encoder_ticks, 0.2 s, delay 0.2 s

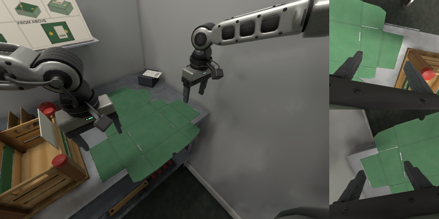R joints 119 36 -128 92 114 -72 19, 481 -208 192, -2 -1 -100, -42 91 0, 78. L joints 115 37 -113 122 -77 74 -75, 350 119 190, 1 1 -100, -43 90 0, 84. Torso joints 474. Base. Head -11 45. Camera 119 -15 500, 70 -14 -70, -20 -98 0
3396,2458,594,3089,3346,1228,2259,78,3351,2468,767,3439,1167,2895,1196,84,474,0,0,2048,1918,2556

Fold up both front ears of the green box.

3230,2483,629,3002,3260,1249,2182,10,3245,2426,675,3508,973,2795,1359,19,473,0,0,2048,1917,2556
